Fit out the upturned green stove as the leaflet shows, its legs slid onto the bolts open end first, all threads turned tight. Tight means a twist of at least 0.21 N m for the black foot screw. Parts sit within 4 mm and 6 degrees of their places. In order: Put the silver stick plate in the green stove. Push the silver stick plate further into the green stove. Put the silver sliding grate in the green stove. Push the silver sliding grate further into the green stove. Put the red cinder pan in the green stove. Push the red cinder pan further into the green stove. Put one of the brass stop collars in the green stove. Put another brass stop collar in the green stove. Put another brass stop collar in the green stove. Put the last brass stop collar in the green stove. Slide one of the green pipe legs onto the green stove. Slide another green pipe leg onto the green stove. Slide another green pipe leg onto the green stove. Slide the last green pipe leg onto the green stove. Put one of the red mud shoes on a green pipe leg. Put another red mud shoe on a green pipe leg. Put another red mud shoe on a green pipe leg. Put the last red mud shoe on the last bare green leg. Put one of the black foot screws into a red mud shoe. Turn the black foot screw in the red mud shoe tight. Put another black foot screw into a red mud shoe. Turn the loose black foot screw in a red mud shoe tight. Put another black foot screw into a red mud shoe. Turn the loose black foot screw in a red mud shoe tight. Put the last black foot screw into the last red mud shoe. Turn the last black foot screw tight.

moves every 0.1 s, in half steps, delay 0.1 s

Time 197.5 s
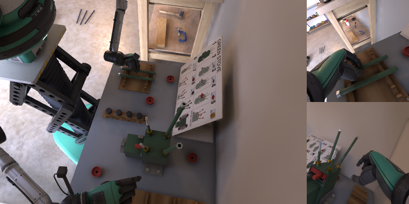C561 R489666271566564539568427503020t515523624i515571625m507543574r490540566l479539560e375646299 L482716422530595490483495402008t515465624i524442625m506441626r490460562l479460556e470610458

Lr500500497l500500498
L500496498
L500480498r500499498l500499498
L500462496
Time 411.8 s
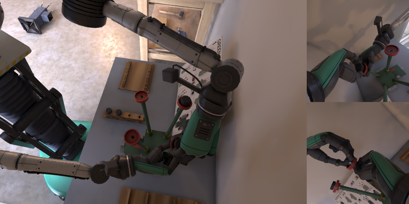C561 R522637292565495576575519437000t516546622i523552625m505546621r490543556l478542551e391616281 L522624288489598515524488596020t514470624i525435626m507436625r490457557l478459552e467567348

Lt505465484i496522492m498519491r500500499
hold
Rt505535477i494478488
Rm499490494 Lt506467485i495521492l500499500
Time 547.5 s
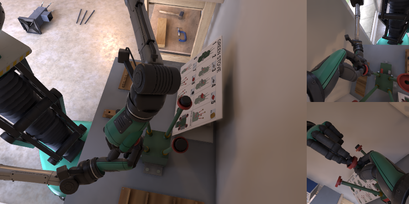C561 R492637298547482586587491451000t517548621i523553625m506545622r490543556l478542551e369628277 L489622293516598511588481543011t520466623i524441624m506437624r490458556l478459551e477562372

Lt499473488i497513496m499514494
Lt499470486i497514495m499515493
hold
R491506476 L502508490500496498500t499478490i499509496m500510495r500501502l500500501e500496502
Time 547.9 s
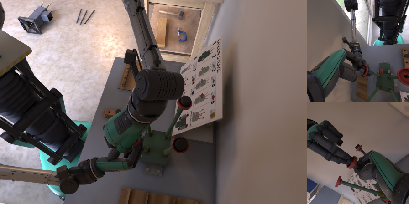C561 R492637298547482586587491451000t517548621i523553625m506545622r490543556l478542551e369628277 L488622293516598511589481542011t520465623i523441624m505437624r490457556l478459551e477562371

R491508470 L502508492498486498500t496495498i500498500m501501499r500501504l501501503e502492514
R489510466i495478489m498486490 L504508494490452498500t495509501i500490501m501494501r500502508l501502507
R487512462 L506506496482416497500t495512502i500489501m501493501l500501504
R487512462 L504506498480404493500t495514502i500489501m501493501r500500504l500501502
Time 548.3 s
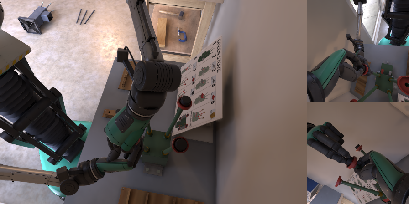C561 R492637297546482587587491452000t517548621i524553625m506544622r490543556l478542551e369627277 L489622293514599509569483570021t517469623i523434625m506432625r490460563l479460557e479561382

L500504498482406491500t497511501i500493500m500497500r500500502l500500502e500476580
R487512460 L496500492484412490500t500502500i500497500r500500502
L494498490486418490500t501499500
L492500490488424490500i500502500m500501500l500500501
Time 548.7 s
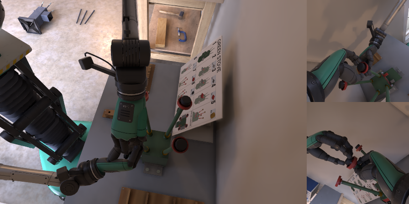C561 R492637297546482587587491452000t517548621i525553625m505544622r490543556l478542551e369627277 L489623294516598507510491599034t515478624i524427625m506429625r490459566l478460558e478555395

L494500490488424490500t500498500i500503500
L494500490488422490500t500499500i500503500l501500501
L494498488486418490500
L496498488486408488500
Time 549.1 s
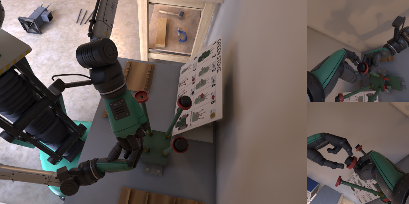C561 R492637297546482587587491452000t517548621i525553625m505544622r490543556l478542551e369627277 L489623294518598507453502588031t515476624i524429625m506430625r490459566l479461559e479555393

L496500488486398486500
L494500488484394486500e495518410
L494500488486394486500e491518400
L494502488488394486500e481532391
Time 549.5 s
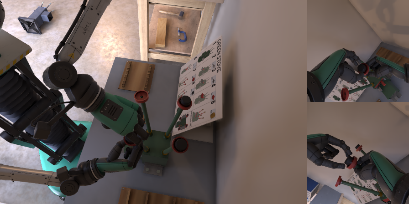C561 R492637297546482587587491452000t517548621i525553625m505544622r490543556l478542551e369628277 L489623294520598508406517530031t515476624i524430625m506430625r490459566l479461559e478560376

L492502490488404488500e477534407
L492502492494442492500
L494502492
L496500492504496500500
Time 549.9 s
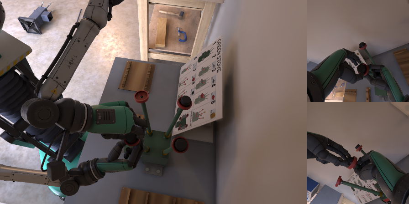C561 R492637297546482587587491452000t517548621i525553625m505544622r490543556l478542551e369628277 L489623294521597511404523485031t515476624i524430625m506430625r490459566l479461559e475564364

L496500492
hold
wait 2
L496500488
L496500486
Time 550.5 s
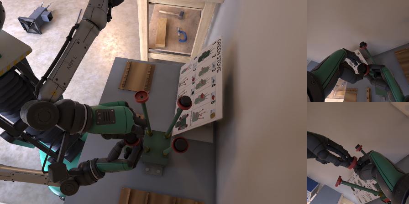C561 R492637297546482587587491452000t517548621i525553625m505544622r490543556l478542551e369628277 L489623294521597512404523484031t515476624i524430625m506430625r490459566l479461559e475564363

hold
hold
hold
L492504488t500496500i500504500m500505500
L488506488t500490500i500510500m500510500
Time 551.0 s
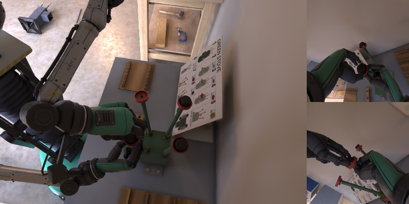C561 R492637297546482587587491452000t517548621i525553625m505544622r490543556l478542551e369628276 L488624293521597512404523485029t515476624i524431625m506431625r490459566l479461559e475565362

L490506488500502500500t500496499i500501500m500502499
L490504488500504500500t502485496i499507498m500507497r500500498l500500498
L488504490502508502500t504471487i497515494m499515492r500500497
L488502490504516502500t505463482i497522492m499521490l500500497
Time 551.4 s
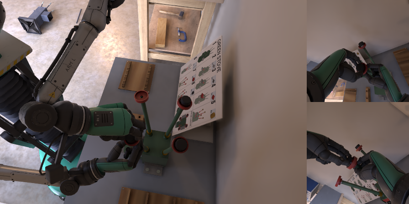C561 R492637297546482587587491452000t517548621i525553625m505544622r490543556l478542551e369628276 L488624293521597511403523487020t515468623i524432625m506432625r490459564l479460558e475565363

L490502490508538504500t504466483r500500497
L490500492510558508500t504466483i497524492m499523490r500500497l501500498
L492500494512566508500i496524491r500500497l501499498e516470562
L494500494512568508500r500500497l500499498
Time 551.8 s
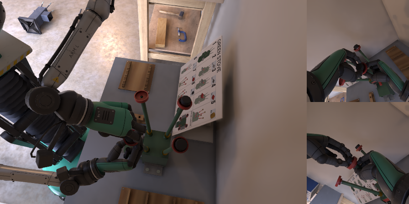C561 R492637297546482587587491452000t517547622i525553625m505544622r490543556l478542551e369628277 L487624294522597510406518530018t516467623i523432625m503434625r490460561l479460555e478561372

L494500494512568508500t504465482l500500498
L494500494510564508500r500499497l500500498
L494500492506540506500
L494500492504516502500
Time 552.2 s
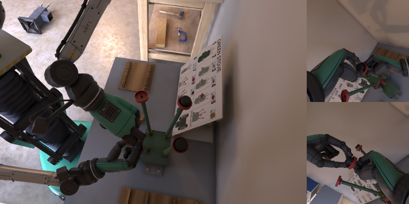C561 R492637297546482587587491452000t517547622i525553625m505544621r490543556l478542551e369628277 L488624294520598508422511561018t517467623i522432625m502435625r490459558l479460553e479558385

L494500490502504500500t501465483i499525491r499499498l500499499
hold
Lt500473488i499519494m502516493r500499499
Lt500490497i498506499m501505498r500500501l500501500
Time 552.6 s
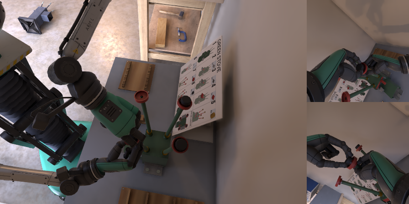C561 R492637297546482587587491452000t517547622i525553625m505544622r490543556l478542551e369628277 L488624294520598508423511563018t517467623i524432625m502435625r490458556l478459552e479558385

L496500490t501500500i499499500m500499500r501501501l500501501
L498500488t500501500i499498500
L498500488t500502500i499498500m500499500
L500500488t500502500i499498500m500498500
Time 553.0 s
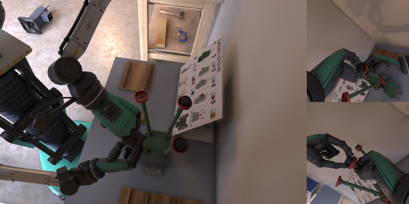C561 R492637297546482587587491452000t517548622i525553625m505544622r490543556l478542551e369628277 L488624294520598508423511563023t517470624i522430626m502433625r491459557l478460552e479558385

L500500488t500503500i499497500m499496500
L500500488i500498500
Li500501500m500499500
Lt500501499i500503500m500501500
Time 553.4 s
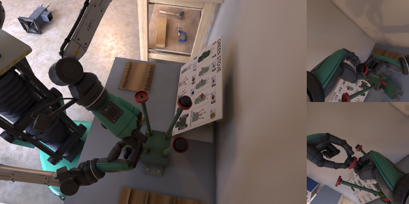C561 R492637297546482587587491452000t517548622i525553625m505544622r490543556l478542551e369628277 L488624293520598508423511563029t517473624i522427626m502430625r491459557l478460552e479558385

Lt500500499
hold
Lt500499500
L496498490500492500500t498503502i502500500m504499500r499501509l501501507
R489510464 L496498490496452500500t498500501i502503500m505501500r499501508e497502456
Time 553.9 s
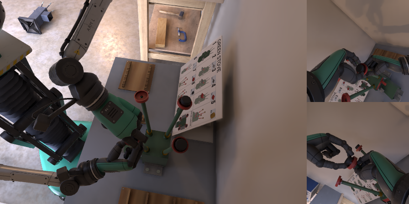C561 R492637297546482587587491452000t517548622i525553625m505544622r490543556l478542551e369628277 L488624293520598508421511561028t517474623i522430626m502431625r491460559l478460554e479558384

R493510468 L496498490492412500500t498502501i502500500m503500500r499499505l500500504e492508420
R495508472 L494498488488392494500m501500500r500500502l500500502e483524402
R495508476 L494500488486396490500r500500501e477534407
R495508476 L496502490492436490500
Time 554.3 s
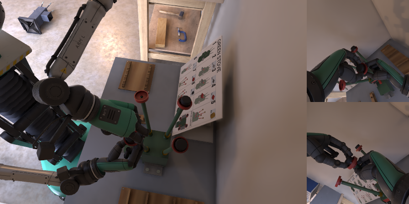C561 R492637297547482587587491451000t517548621i525553625m505544621r490543556l478542551e369628277 L488624293516598511401515503030t515476624i524430626m506430625r490460565l479461559e476563366

L496502496498476496500
L498500498
hold
Lt500497500i500501500
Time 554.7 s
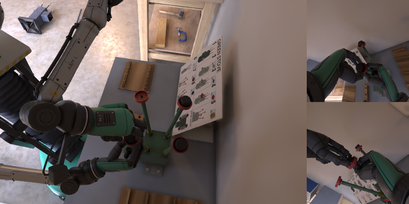C561 R493637298547482586587491451000t517548621i525553625m505543621r490543556l478542551e369628277 L488624293516598511403518483031t515476624i524430626m506430625r490460566l479461560e475564363

L498502492502504500500t500495500
L498500494502506500500t500495500
L500500496502512502500t500495500
L500500494504524502500t500497499i499503499m500502499
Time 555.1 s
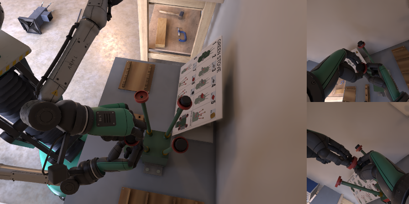C561 R493637297547482586587491451000t517548621i525553625m505543621r490543556l478542551e369628277 L488624293516598511402517488025t515471624i524430626m506430625r490460566l479461560e475563365

L500500494510558506500t501485495i499510497m500509497r500500498l500500498
L502498494516594512500t503471487i498518495m500516494r500500497e520466579
L502498496518610513500t505461480i497521493m500521491l501500497
L502498494518612511500m500519492r500500497
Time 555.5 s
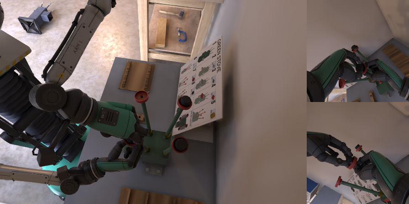C561 R492637298547482586587491451000t517548621i525553625m505543621r490543556l478542551e369628277 L488624293516598512412508547019t517468624i524434625m506433624r490460563l479461558e479558379

L502498492516610512500t503461479i497520493r500500497l501499497e502484582
L504498490516606514500t501461479m499518492e498472556
L502498488514596512500r500500497l500500498e497476532
L500500488512586512500t496462480l500500498e498492514
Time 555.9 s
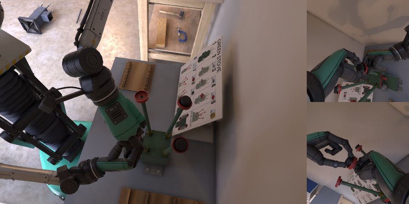C561 R493637298547482586587491451000t517548621i525552625m505543621r490543556l478542551e369628277 L488624294517598513463494593018t523468623i523434625m505435624r490460561l479460555e479554392

L500500488512582512500r500499497l500500498
Ri494480490m499489493 L500500488512582512500t492462480m501515493l500499498
L500500488512582512500
L500500488514586512500t489463481i499519493m501514493r500499499l500499499e503552454
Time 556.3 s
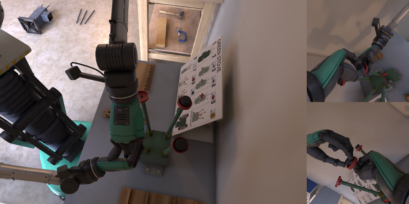C561 R493637298547482586587491451000t517548621i524552625m505542620r490543556l478542551e369628277 L489624293517598511524485596016t525467623i522434625m504436624r490459558l479460552e479557390

Re496502492 L498502488518600513500e498552428
L496502486516594514500t487464481r500499499l500499499
Ri495479489 L496500486508554510500i498518493r499499499
L496502488504518504500t487465482i498517494m501514493
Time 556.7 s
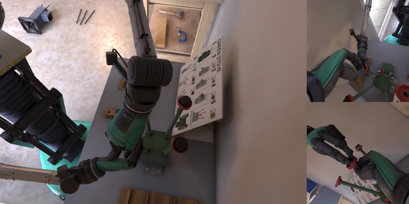C561 R493637298547482586587491451000t517548621i524553625m505542620r490543556l478542551e369628277 L489624293517598511577480561017t524467623i524435625m505436624r490458557l478459551e478564377

hold
hold
hold
hold
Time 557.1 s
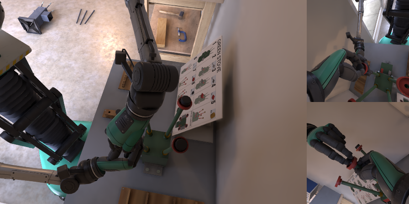C561 R493637298547482586587491451000t517548621i523553625m505542620r490543556l478542551e369628277 L489624293517598511579480558017t523467623i525435625m505435624r490458556l478458551e478564377

Rm499490494 L500500490500500500500
Rt504533479
L498502490t487466482i497516494r500499499
hold
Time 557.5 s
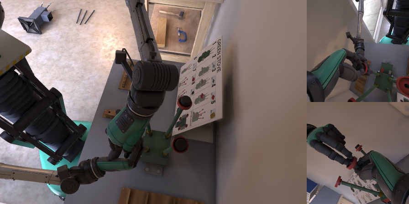C561 R493637298547482586587491451000t517548621i523553625m505542621r490543556l478542551e369628277 L489624294517598510579480559018t520467623i524435625m506434625r490457556l478458551e478564378

R493508472 Lt496477491i498510497m500511496
R491508468 L496502484502496500500t499494498i500502499m500503499r500501500
R489510464m499489492 L495502482500486500500t502500500i500499500m500499500
R487512460 L496502486494466500500t500501500i500498500
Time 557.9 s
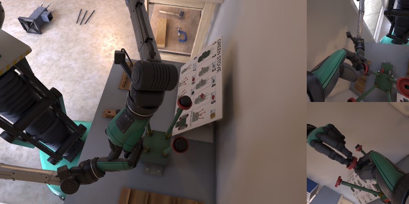C561 R493637298547482587587491451000t517548622i523553625m505543621r490543556l478542551e369628277 L489624293516598510574481565021t523471624i525434625m505434624r490458556l478458551e478564378

R485512458 L496500490488450498500i500498500m500497500
L494500492486442498500t499500499i500497500m500497500e504490556
L494500492486438496500t499501499i500497500
L494500492488430494500i500498500m500499500
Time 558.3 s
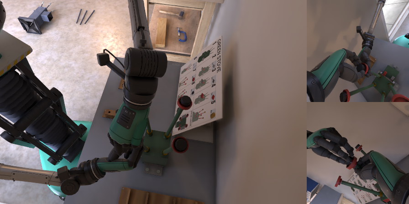C561 R493637298546482587587491452000t516548622i523553625m505543621r490543556l478542551e369628277 L489624293515599507543487589026t521472623i525431625m505431625r490458556l478458551e479562390

L494498490488424492500i500501500m500501500
Re490498490 L494500490488422490500e497490528
L492500490488422490500
L492500490488420490500t501499500
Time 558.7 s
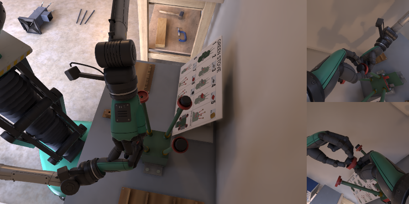C561 R492637297546482587587491452000t516548622i523553625m505543621r490543556l478542551e369628277 L489624293517598506487496599026t521473623i525431625m505431625r490458556l478458551e478560396

L494500490488414490500
L496500490486404488500t498503501r500502502l500501503
L496500488486394486500t496503501i499499500m501499500r500501506
L494500488484388486500t495503501i499499501m501499501r500501505l501503504e497522404
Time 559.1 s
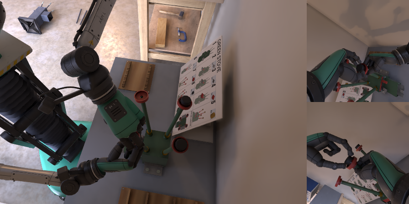C561 R492637297546482587587491452000t516548622i523553625m505543621r490543556l478542551e369628277 L488624293519598507426509567027t520474624i524431625m506431625r490460558l478459553e479564388

L494500488484384486500t496502501r500500504l501501504e489522390
L494502488486382486500l500500503e477534381
L492504490490400488500r500500502l500500503e473528399
L492504492498446492500t499500500r500500502e482510442
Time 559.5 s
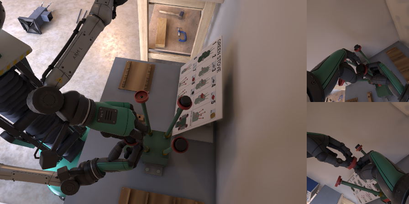C561 R492637297546482587587491452000t516548622i523553625m505543621r490543556l478542551e369628277 L488624293521597510403522486030t516476625i524430626m506430625r490460563l478461558e475570366

L494500492r500500502
Lr500500502l501500501
Lr500500502l501500501
hold
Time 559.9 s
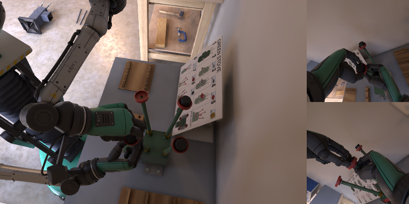C561 R492637297546482587587491452000t516548622i523553625m505543621r490543556l478542551e369628277 L488624293521597512404523484030t515476625i524430626m506430625r490460565l479461559e475570363

Lt500498500i500503500m500502500
L494500490t500492500i500506500m500508500
L492500490t500489500i500506500m500505500e500490496
L490502490t500495500i500501500m500500499e500486496
